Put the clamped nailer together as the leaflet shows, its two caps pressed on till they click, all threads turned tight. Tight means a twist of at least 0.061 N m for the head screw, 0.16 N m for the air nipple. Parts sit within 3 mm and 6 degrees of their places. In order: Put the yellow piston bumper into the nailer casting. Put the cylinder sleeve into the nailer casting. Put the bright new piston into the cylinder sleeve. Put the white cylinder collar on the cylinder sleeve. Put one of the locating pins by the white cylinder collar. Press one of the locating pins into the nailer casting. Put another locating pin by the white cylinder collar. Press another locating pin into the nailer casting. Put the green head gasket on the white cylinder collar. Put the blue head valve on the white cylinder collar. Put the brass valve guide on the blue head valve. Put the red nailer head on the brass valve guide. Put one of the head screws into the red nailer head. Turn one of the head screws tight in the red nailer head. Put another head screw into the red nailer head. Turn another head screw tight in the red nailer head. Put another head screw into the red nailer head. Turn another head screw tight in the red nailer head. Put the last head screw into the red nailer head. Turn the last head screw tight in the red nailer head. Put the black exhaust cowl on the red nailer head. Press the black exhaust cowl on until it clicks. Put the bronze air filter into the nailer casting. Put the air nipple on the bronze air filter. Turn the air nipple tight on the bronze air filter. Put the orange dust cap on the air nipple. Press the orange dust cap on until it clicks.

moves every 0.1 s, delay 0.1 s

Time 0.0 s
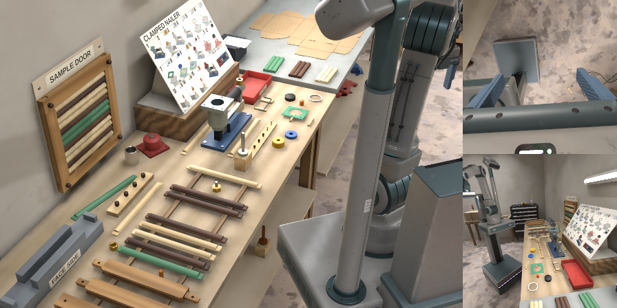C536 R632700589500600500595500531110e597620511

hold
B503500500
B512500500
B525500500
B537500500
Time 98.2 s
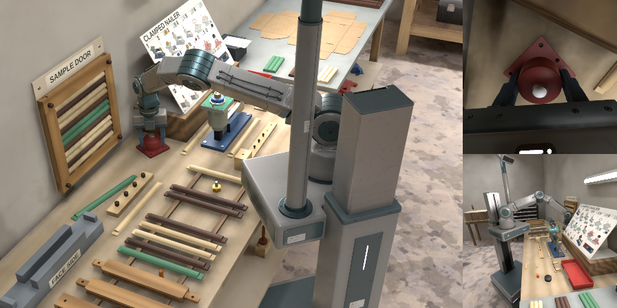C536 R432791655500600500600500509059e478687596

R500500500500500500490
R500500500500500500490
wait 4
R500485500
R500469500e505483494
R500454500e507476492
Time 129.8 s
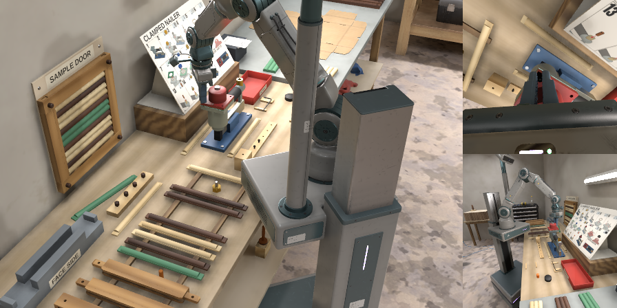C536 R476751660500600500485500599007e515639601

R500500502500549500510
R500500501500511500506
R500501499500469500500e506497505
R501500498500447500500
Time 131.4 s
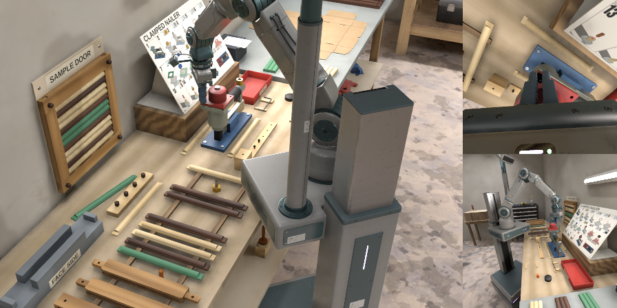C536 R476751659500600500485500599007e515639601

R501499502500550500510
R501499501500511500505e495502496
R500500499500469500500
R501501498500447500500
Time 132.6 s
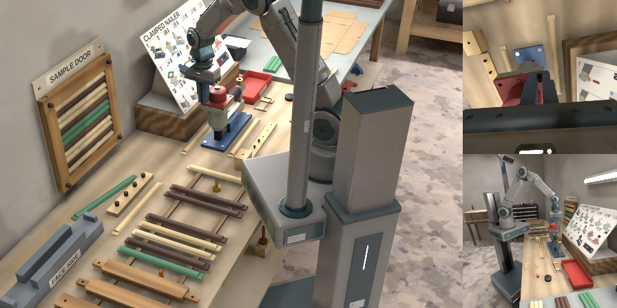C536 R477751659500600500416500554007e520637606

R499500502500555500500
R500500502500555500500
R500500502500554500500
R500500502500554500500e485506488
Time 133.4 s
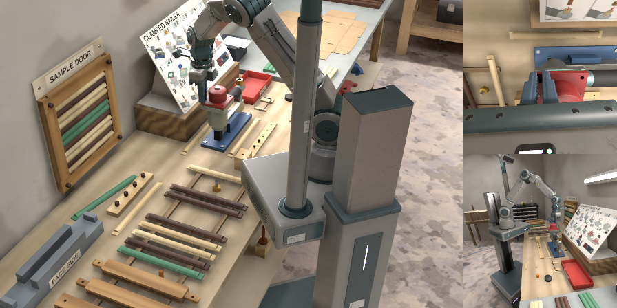C536 R476751660500600500536500593007e511641597

hold
R500500499500477500510
R500500498500456500506
R501500498500447500500e512495509
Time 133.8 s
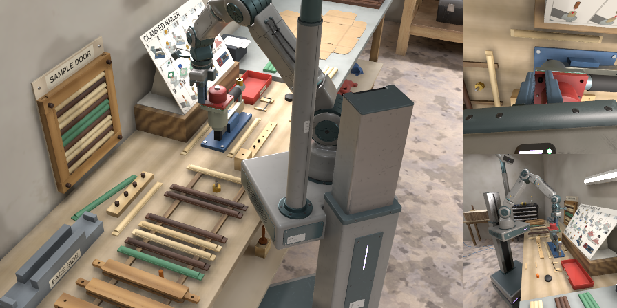C536 R476751660500600500516500599017e511641598

R501499498500446500500
R500500498500446500500
R501499499500446500500
R502500499500446500500e511496509
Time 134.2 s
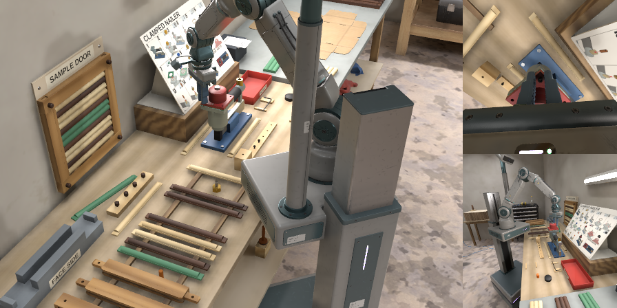C536 R476751659500600500443500582013e517639603

R501500498500453500487
R500500499500491500500
R499500500500532500500
R499500501500553500500
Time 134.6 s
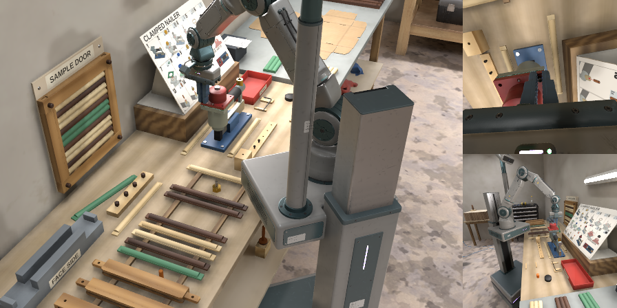C536 R477751659500600500417500556007e520638605

R499500501500557500500e485505487
R499500502500558500500
R500500502500558500500
R500500502500557500500
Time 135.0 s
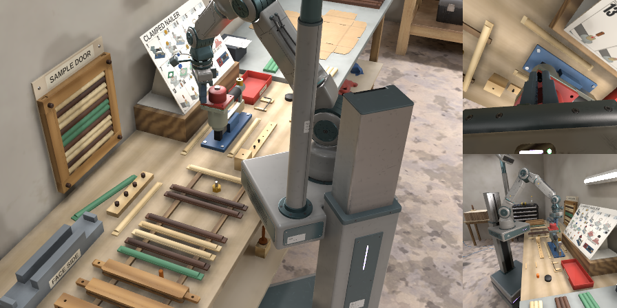C536 R476751660500600500485500599007e515639601

R501500502500549500510e486507489
R500500501500511500506
R500500499500469500500
R501499499500447500500
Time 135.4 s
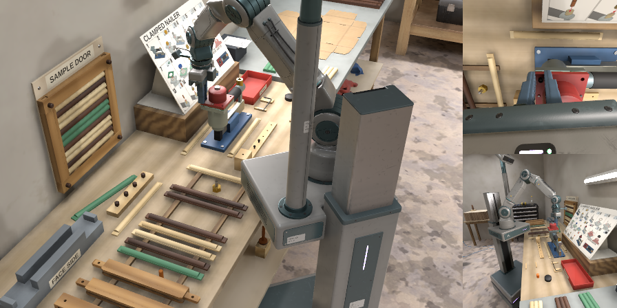C536 R476751660500600500524500597013e511641597

R501499498500443500500
R500500497500443500500e512495510
R501500498500443500500
R502500498500442500500
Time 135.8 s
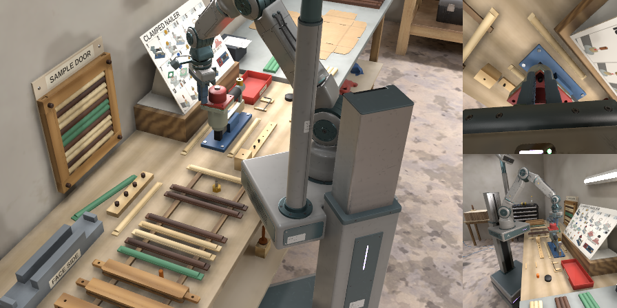C536 R476751659500600500437500578013e518638603

R502500499500450500487
R500499500500489500500e502499500
R499500501500531500500
R499500501500553500500
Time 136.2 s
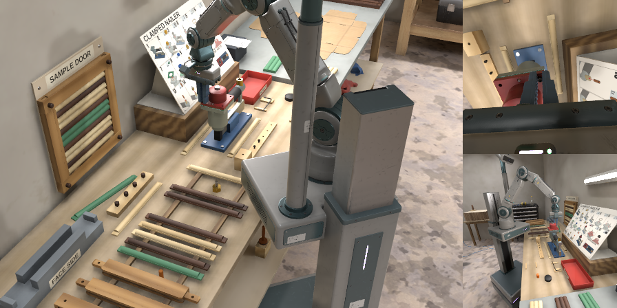C536 R477751659500600500417500556007e520637606

R499500501500557500500e486505487
R499500502500557500500
R500500502500558500500
R500500502500558500500e485506488
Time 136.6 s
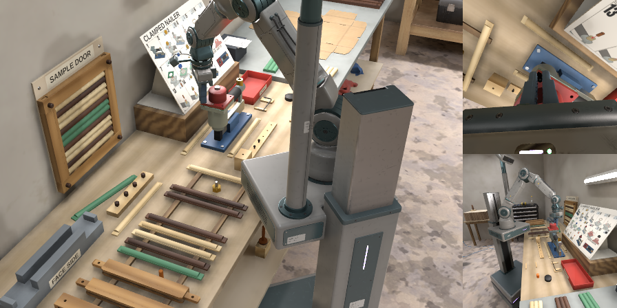C536 R476751660500600500485500599007e515639601

R501500502500550500510
R500500501500511500505
R500500499500469500500
R501499499500447500500e512494509
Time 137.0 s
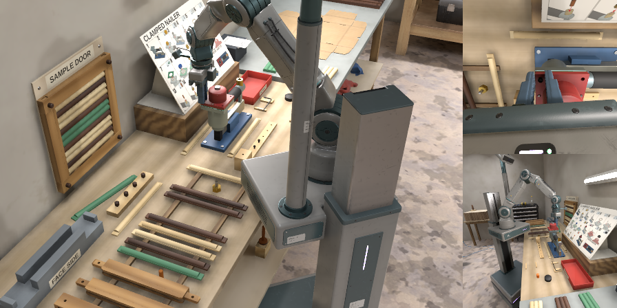C536 R476751660500600500525500597012e511641598

R501499498500442500500
R500500497500442500500
R501500498501443500500
R502500498500443500500e513496509
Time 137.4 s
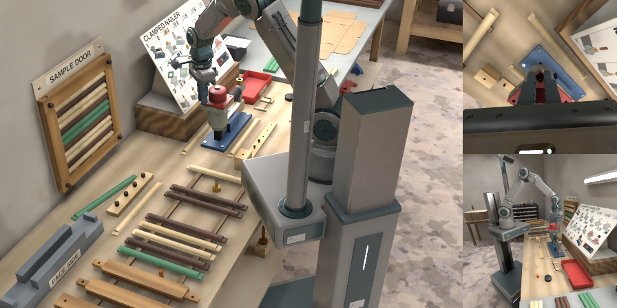C536 R477751659500600500437500578012e518638604

R501500498500450500488
R500500500500488500500
R500499501500531500500
R499499501500553500500
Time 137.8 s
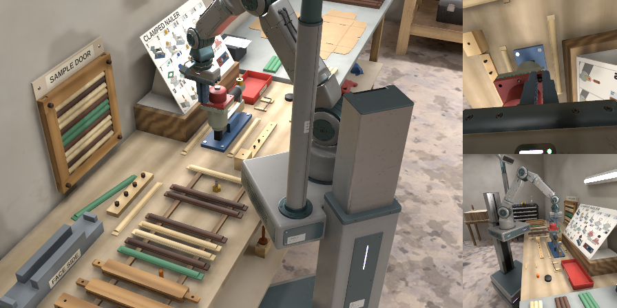C536 R477751659500600500423500564007e519638605

R499499502500558500500e485504487
R500499502500558500500
R500499502500557500500
R501499502500557500500e485507487
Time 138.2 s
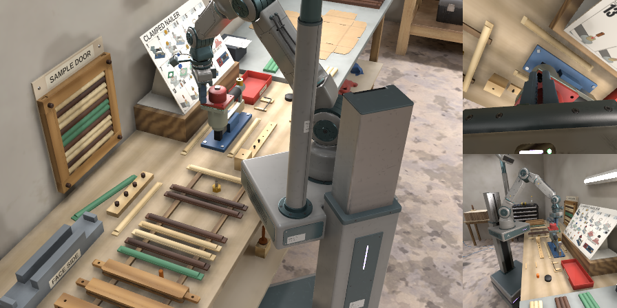C536 R476751659500600500485500599007e515639601

R501499502500550500510
R501499501500511499505
R500499499500469500500
R500499498500447500500
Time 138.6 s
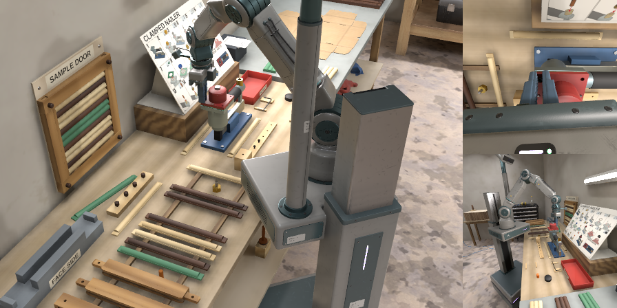C536 R476751660500600500524500597007e511641598

R501499498500443500500e513494510
R501500498500443500500
R501500498500443500500
R502500498500442500500
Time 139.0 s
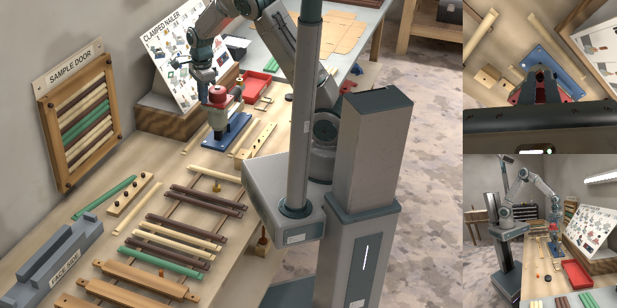C536 R476751659500600500446500584012e516639602

R502500498500450500488e511497508
R500500500500487500500
R499500500500528500500
R499500501500550500500
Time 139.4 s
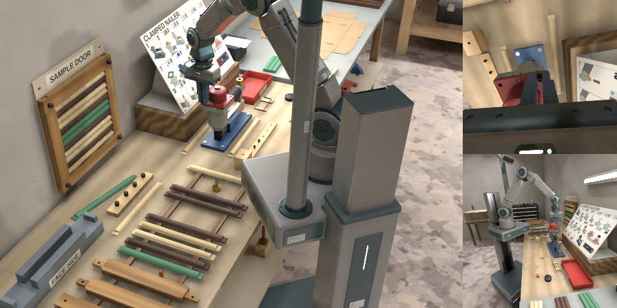C536 R477751659500600500416500555007e520638606

R499500501500554500500e486504488
R499500502500554500500
R500500502500554500500
R500500502500554500500
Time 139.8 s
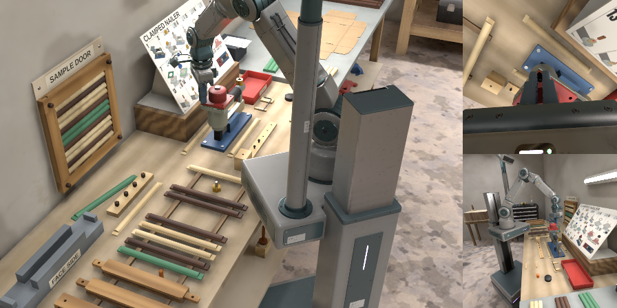C536 R476751659500600500479500598007e515639601

R500500502500550500500e486507488
R500500502500532500500
R500500501500513500500
hold
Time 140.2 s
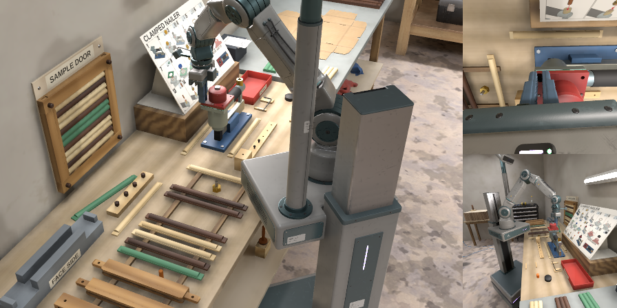C536 R476751660500600500536500593007e510642597

hold
R500500500501478500510
R500500499501456500505
R500500498500446500500
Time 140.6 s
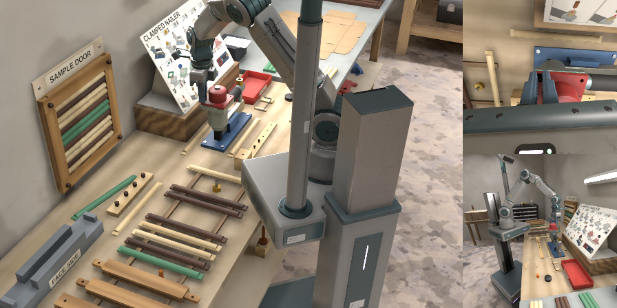C536 R476751660500600500517500599017e511641598

R500499498500446500500e512494510
R501499498500446500500
R501500498500446500500
R502500498500446500500
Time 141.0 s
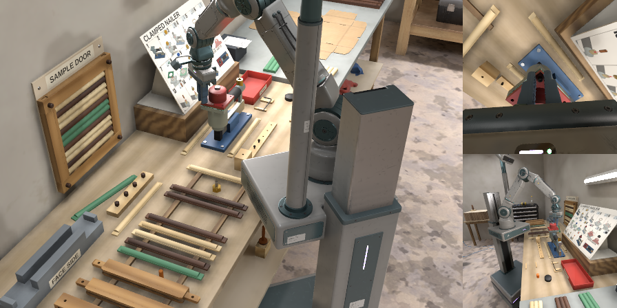C536 R476751659500600500435500576012e518638604

R502500499500454500488e510497508
R500499499500491500500
R499500500500531500500
R499500501500553500500
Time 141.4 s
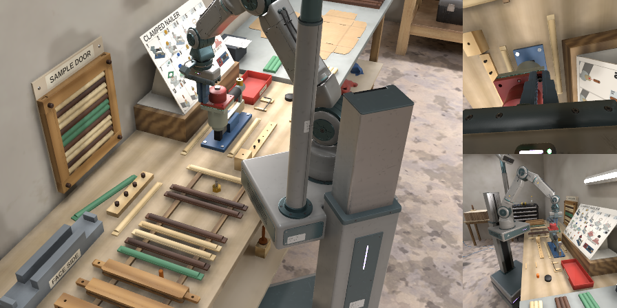C536 R477751659500600500417500556007e520637605

R499500501500558500500e485505487
R499500502500558500500
R500500502500557500500
R500500502500557500500e486507488
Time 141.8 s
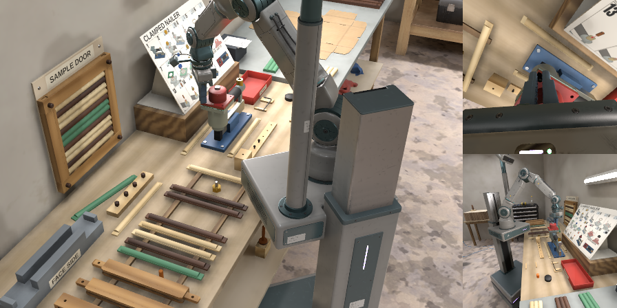C536 R476751660500600500495500600007e514640600

R501499502500550500510
R500499501500511500505
R500500500500469500500
R501500499500447500500e511494510
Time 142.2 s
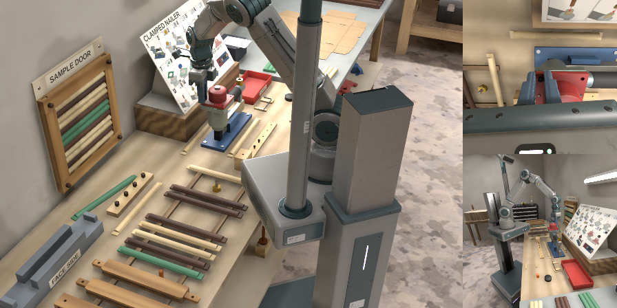C536 R476751660500600500524500597012e511641598

R501500497500443500500
R500500497500442500500
R501500498500442500500
R502499499500443500500e513496509
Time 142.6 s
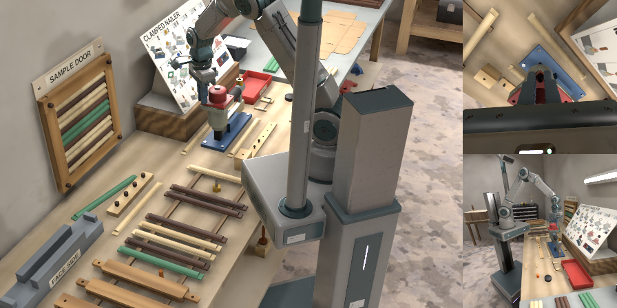C536 R476751659500600500445500584012e516639602

R502500498500451500488
R500500499500489500500
R500500501500531500500
R499500501500553500500
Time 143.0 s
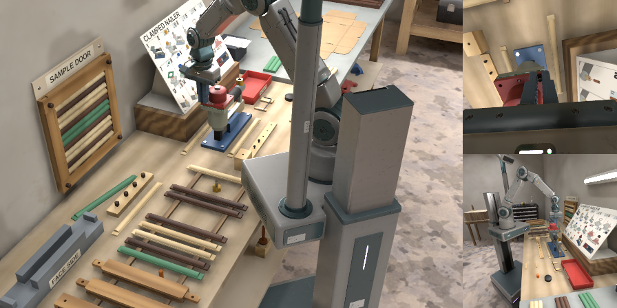C536 R477751659500600500417500556007e520637605

R499500502500557500500e485505487
R500500502500557500500
R500500502500557500500
R501500502500558500500e485507488
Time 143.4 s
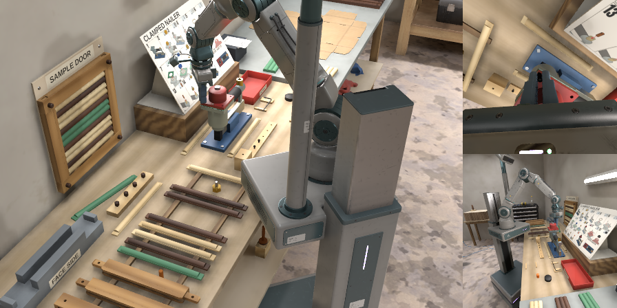C536 R476751660500600500485500599007e515639601

R501500502500550500510
R501500501500511500506
R500500499500469500500
R500500498500447500500e512494510
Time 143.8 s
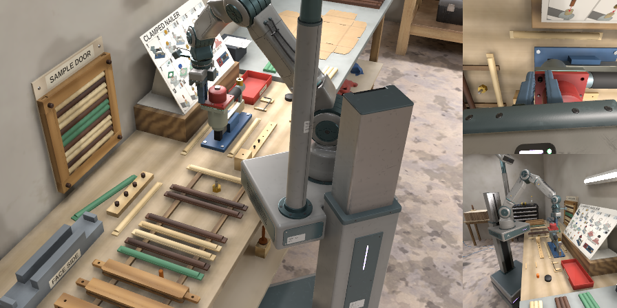C536 R476751660500600500524500597013e511641598

R500499498500443500500
R500500498500443500500
R501500498500443500500
R502500498500442500500e512496509
